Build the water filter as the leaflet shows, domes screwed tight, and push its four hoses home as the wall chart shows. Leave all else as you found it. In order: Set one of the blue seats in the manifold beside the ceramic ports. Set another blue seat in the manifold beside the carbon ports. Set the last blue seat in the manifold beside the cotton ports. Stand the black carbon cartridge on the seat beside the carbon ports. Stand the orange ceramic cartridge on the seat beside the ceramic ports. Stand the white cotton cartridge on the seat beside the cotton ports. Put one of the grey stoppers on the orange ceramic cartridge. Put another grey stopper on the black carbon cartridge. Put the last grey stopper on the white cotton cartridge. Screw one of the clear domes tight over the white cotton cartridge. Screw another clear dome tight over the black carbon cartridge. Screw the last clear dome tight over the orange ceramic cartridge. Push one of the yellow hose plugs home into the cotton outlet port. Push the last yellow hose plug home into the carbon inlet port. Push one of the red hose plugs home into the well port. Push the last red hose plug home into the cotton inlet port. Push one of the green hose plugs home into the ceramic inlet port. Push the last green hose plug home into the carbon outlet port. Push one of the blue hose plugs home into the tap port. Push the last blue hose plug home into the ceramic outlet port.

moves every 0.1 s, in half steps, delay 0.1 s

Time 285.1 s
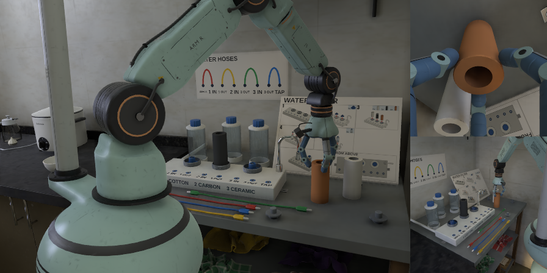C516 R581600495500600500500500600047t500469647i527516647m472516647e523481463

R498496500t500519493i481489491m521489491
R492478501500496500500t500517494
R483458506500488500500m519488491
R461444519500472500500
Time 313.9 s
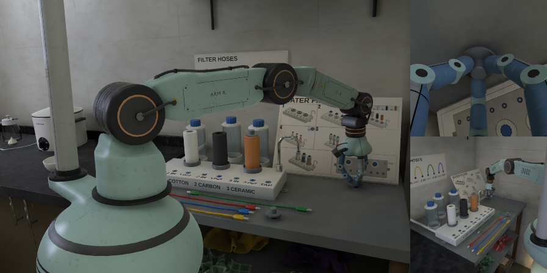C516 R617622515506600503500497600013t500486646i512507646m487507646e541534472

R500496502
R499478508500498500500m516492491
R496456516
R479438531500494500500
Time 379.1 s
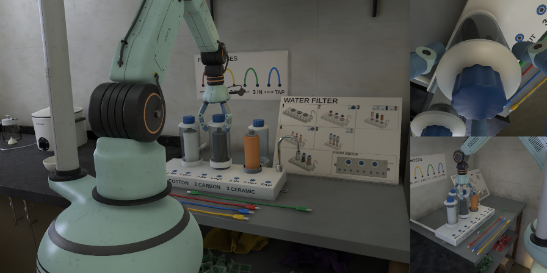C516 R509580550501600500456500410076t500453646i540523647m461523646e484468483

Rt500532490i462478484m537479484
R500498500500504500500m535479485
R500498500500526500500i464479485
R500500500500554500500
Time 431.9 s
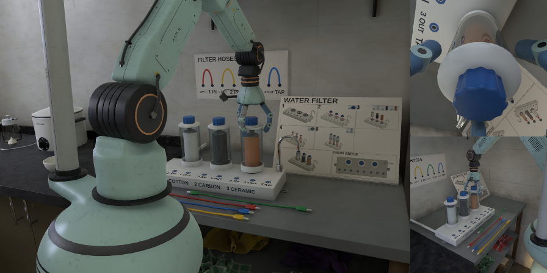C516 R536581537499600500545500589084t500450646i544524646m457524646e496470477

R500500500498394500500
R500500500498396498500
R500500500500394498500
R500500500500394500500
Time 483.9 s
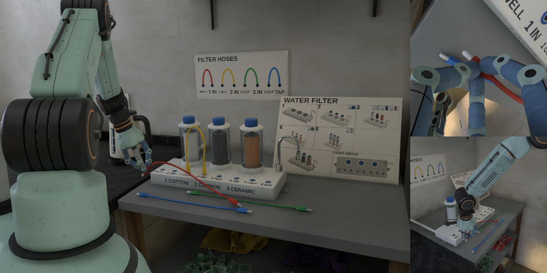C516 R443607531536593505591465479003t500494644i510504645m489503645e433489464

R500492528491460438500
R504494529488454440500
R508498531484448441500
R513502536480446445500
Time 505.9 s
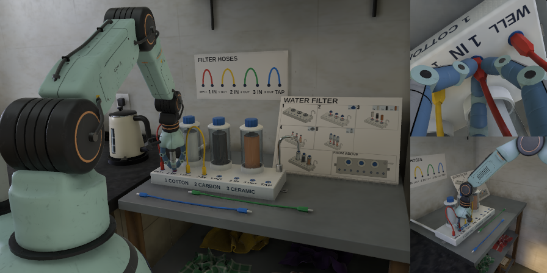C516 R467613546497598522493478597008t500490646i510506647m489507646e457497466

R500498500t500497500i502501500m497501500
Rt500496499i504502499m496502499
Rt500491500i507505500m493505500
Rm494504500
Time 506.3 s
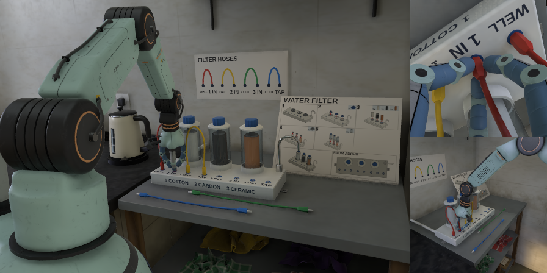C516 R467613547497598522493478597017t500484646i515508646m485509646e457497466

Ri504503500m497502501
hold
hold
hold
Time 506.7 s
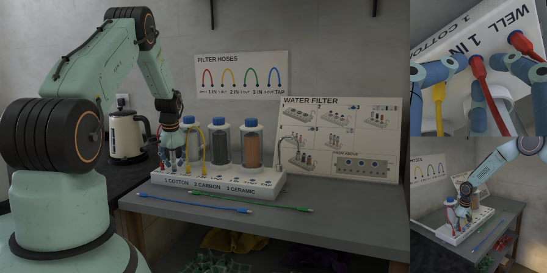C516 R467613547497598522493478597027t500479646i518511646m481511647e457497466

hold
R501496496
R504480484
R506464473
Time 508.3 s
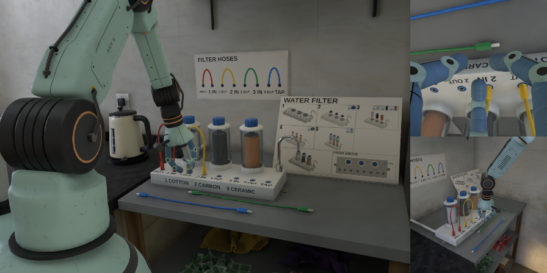C516 R486603508522598503457507590027t500478646i519511646m482511647e460476451

R598504447471470478500
R602506452469470477500
R603506456469470477500
R603508460469472479500
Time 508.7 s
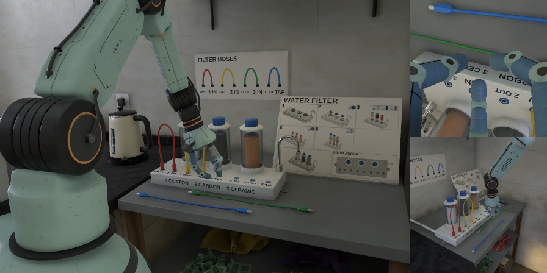C516 R508603498537592489441533574027t500478646i519511646m482511647e466479452

R606510463468474481500
R608512467468476483500
R607512471470478484500
R608514477472478486500
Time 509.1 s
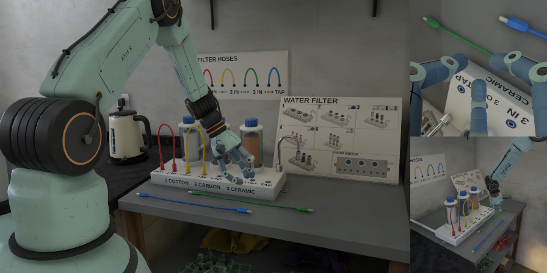C516 R531605490551583477435554552027t500478646i519511646m482511647e475487454

R604516483475482488500
R595520487479486491500
R572524490485490492500
R548530493491494495500
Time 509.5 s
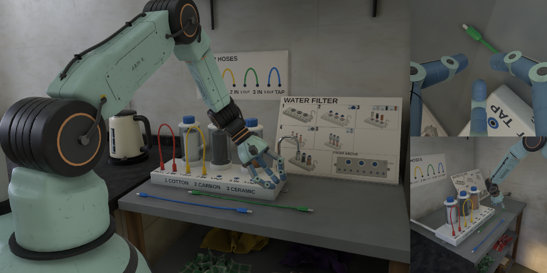C516 R551609487558576471433565536027t500478646i519511646m482511647e484497455

R529540494
R519544493
R511530495
hold
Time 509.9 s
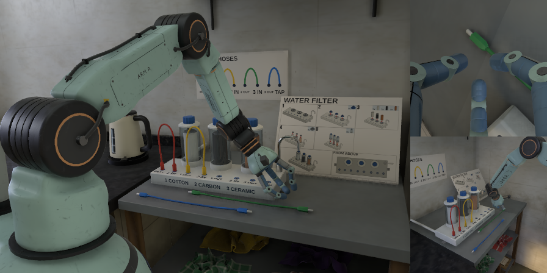C516 R555617485559575470434567534027t500478646i519511646m482511647e487504457

hold
R500500500
R502502498t500501500m501499500
R514506488500498500500
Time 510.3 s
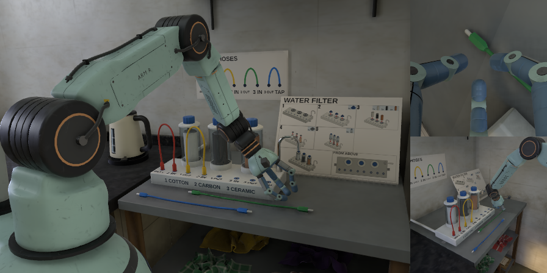C516 R555617485559575470434567534027t500478646i519511646m482511647e487504457

R527512478
R532518474500498500500
R529522478m499500500
R522524485
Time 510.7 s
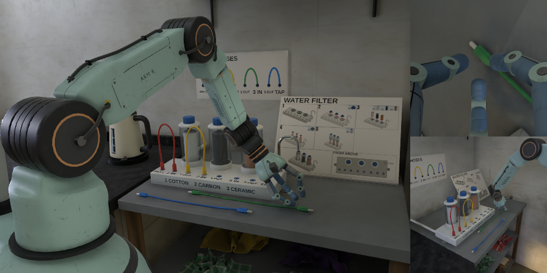C516 R562621481560575471433567533026t500479646i519511646m482510647e492506455

R516526490
R509528495
R504524499
R502514498
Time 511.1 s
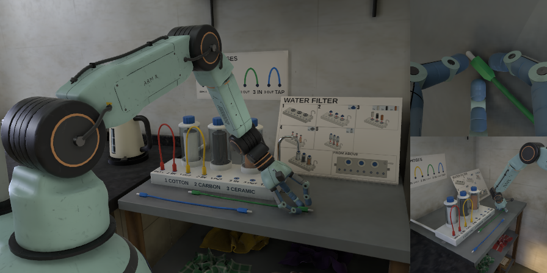C516 R564625479560574471433567533024t500479646i518508645m482508646e494510455

R502510498i500503502m500503501
Rm500505501
Ri501506503m500506502
Rt500504500i497503502m503503502
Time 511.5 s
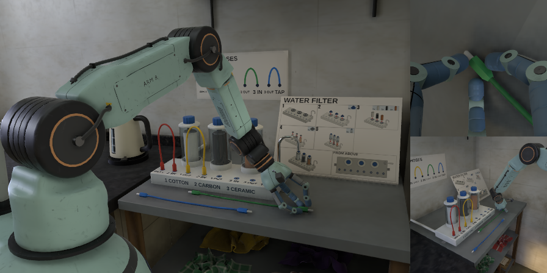C516 R564626479560574471433567533022t500479646i517506645m482507645e494511455

Ri497502501m503502501
Rt500505500i496501501m504501501
Rt500505500i496501501m504501501
Rt500504500i499503501
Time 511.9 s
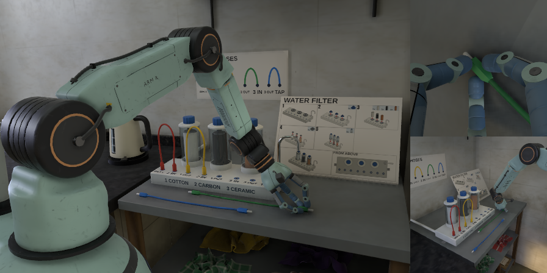C516 R564626479560574471433567533013t500485646i514504646m486504645e494511455

Rt500505500i501504501m499504501
Rt500501499i498503500m502503500
Rt500504498i493500498m506500498
R500502498t500504497i492499497m508499497
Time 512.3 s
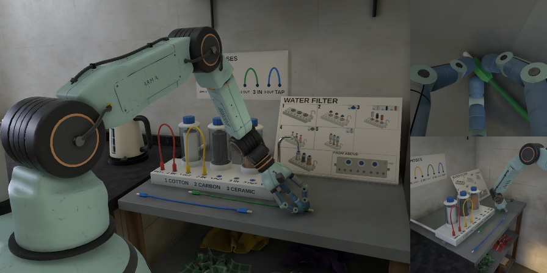C516 R564626479560574471433567533012t500487646i513504645m486504645e494511455

R500480500501498506500
R497456504506498513500
R488442510514498528500i495499498m505499498
R479442517522496544500t500502500i494499498m506499498
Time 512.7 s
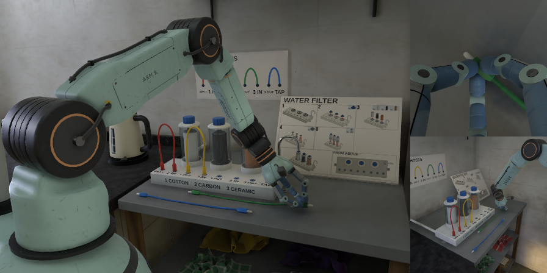C516 R563619480552582475426557535006t500491644i511504645m489504645e494502451

R475452523527494548500t500502499i493498497m507498497
R472462524527496548500t500503499i492497496m508497496
R472470524529500549500i491497496
R472476526533502549500t500502499
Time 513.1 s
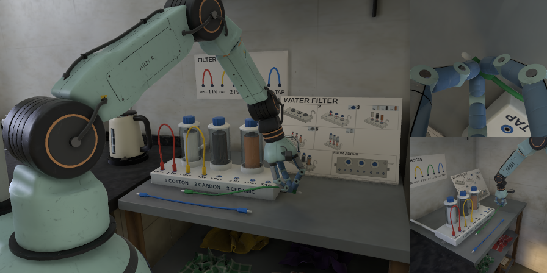C516 R557611485525597492412526540004t500493643i511504645m489504645e496494445

R472482526537506550500
R470486526541512550500
R468488526543518551500
R468490526545526551500
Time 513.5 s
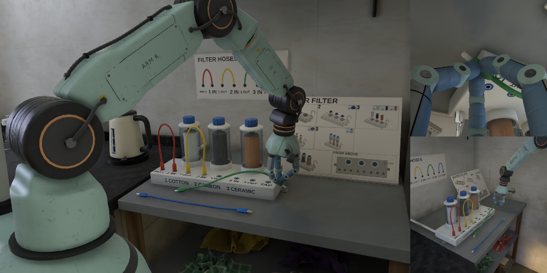C516 R548607492486597522416477548003t500493643i510503645m489504645e503493436

R468494526545534551500
R466498525543542553500
R462498529539552554500
R459500531537560554500
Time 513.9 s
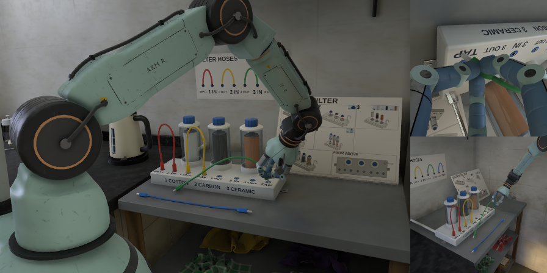C516 R540606499466575557449435556003t500493643i510503645m489504645e509497431

R455500534531568553500
R450502539523568552500
R443504548515548538500
R441508556507522523500m508497496
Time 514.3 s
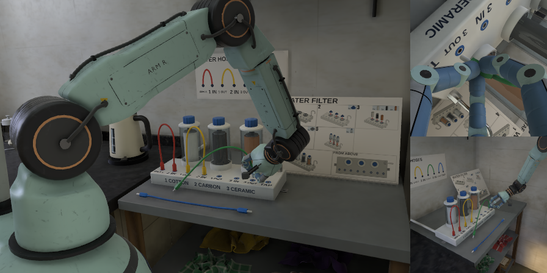C516 R530605509476553581501417555003t500493643i511503645m489504645e508497433

R452514556502502512500
R469518546501492504500
R484512526
R495504507500498500500
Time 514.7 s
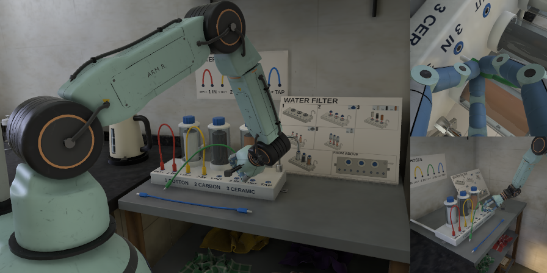C516 R522608518472551581505416554003t500493643i511502645m489504645e505501440

hold
R500500500
hold
hold
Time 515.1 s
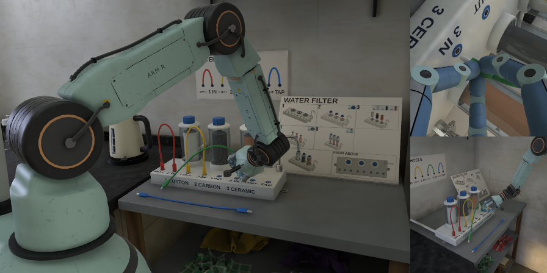C516 R522608518472551581504416555003t500493643i511502645m489504645e505501440

hold
R500500500
hold
hold
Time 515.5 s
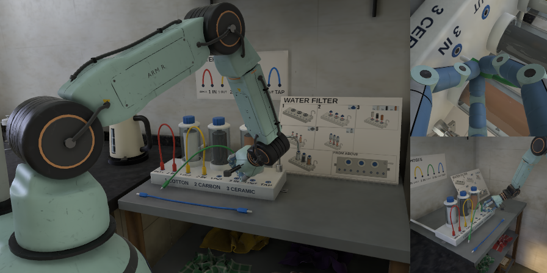C516 R522608518472551581504416554003t500493643i511502645m489504645e505501440

R498504502500500502500t500504498i487496493m512495493
R495506503t500505497i486496492m513494492
R495506503500500502500
R498506502
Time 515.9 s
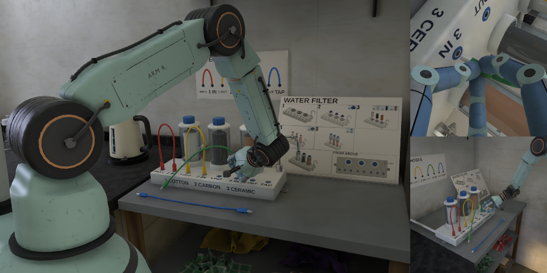C516 R522609519471551581505416555003t500494643i511502645m489504645e505502440

R498506500
R500506498
R500508500
R500508500
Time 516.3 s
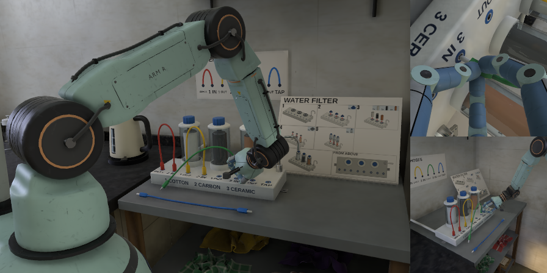C516 R521610519471551581505416555003t500494642i511502645m489504645e506503441

hold
R500504500
hold
hold
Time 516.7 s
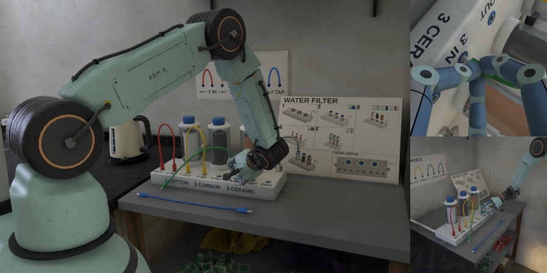C516 R521611519471551581505416555002t500494642i510502645m489504645e506504441

hold
R500504500
R500506498502500500500
R500506498
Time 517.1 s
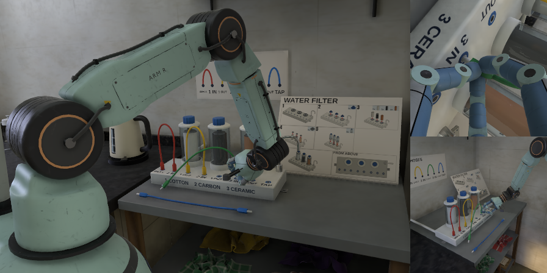C516 R521611519471551581505416554002t500495642i510502645m489504645e506504441

R498506502m513494492
R499506504
R501508504
hold
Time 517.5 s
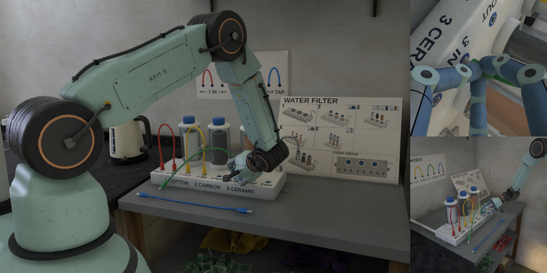C516 R521612519471550582506416554002t500496641i511503645m490506645e506505441

R502506500
R502506500
R500506500
R500506500
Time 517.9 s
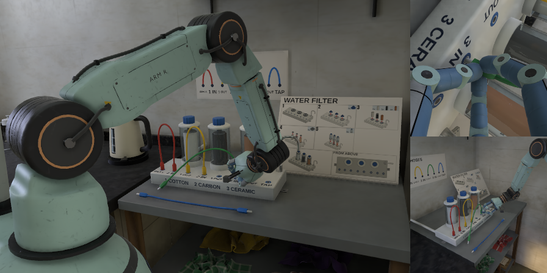C516 R521612518471550582506416554002t500496641i511503645m490506645e506505441

hold
hold
hold
hold
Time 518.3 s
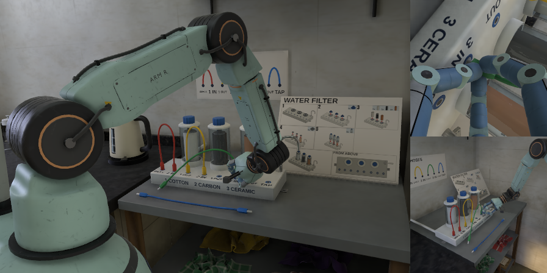C516 R521613518471550582506416554002t500496642i511503645m490506645e506505441

hold
hold
Rt500501500i487496493m510494494
R500500500t500494502i495501497m503498498
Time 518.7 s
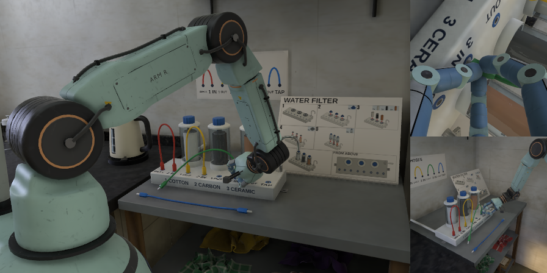C516 R521613518471550582506416554002t500496642i511503645m490506645e506505441

Rt500487504i503506500m495503501
Rt500485505i507508502m492505502
Rt500487504i507508502m491505502
R500502500496500497500t500488504i507506502m495503502
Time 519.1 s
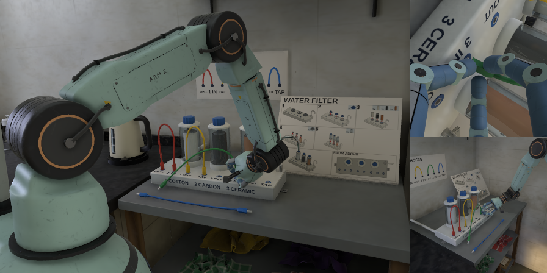C516 R521612519471550581505416554018t500487645i516509646m484509646e506505441

R499500504481498489500t500488503i503502500m498501500
R497496510464498481500t500488503i500499500
R496492512455500475500t500490502
R497490510455500475500i499499500
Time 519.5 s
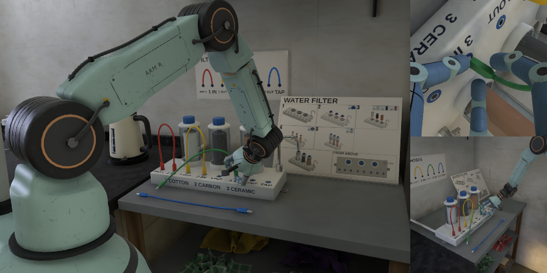C516 R521612520478570568495430571026t500479646i518510647m482510646e499496443

R499490510459500478500
R500490512464500481500
R500492512470500482500t500503500
R499494508476500484500t500506499
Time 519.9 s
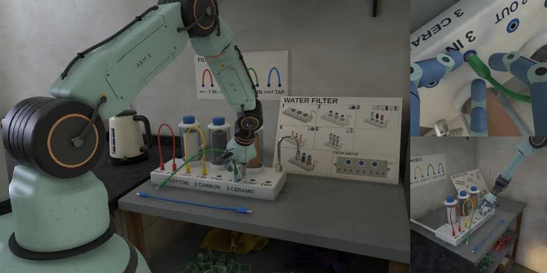C516 R521611521490588546486453587029t500474648i518510647m482510646e491491447

R499496504485500492500
hold
hold
Rt500501500
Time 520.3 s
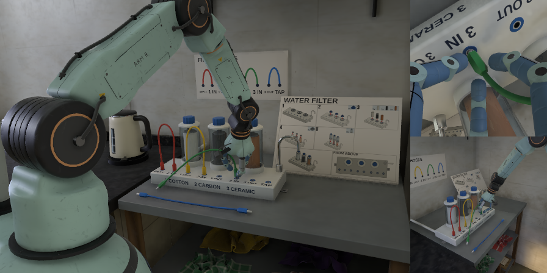C516 R521610521493591540485459590026t500479647i518510647m482510646e489490448

hold
hold
R498502500
hold
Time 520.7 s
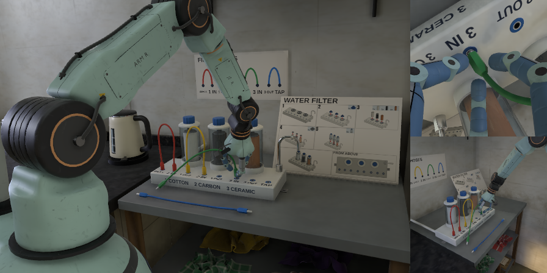C516 R521610521493591540485459590025t500480647i518510647m482510646e489491448

hold
R500500498
hold
hold
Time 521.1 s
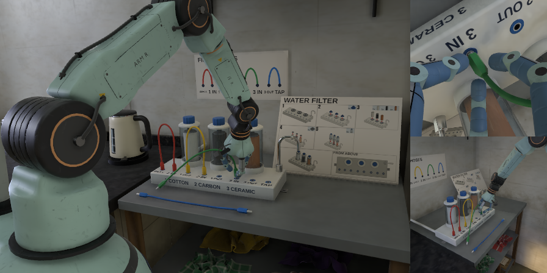C516 R521610521493591540485459590025t500480647i518510647m482510646e489490448

R500502500t500505500i495498500m503498501
R498504498
Rt500505500i495497500m504498500
Rt500505500i495497500m505497500
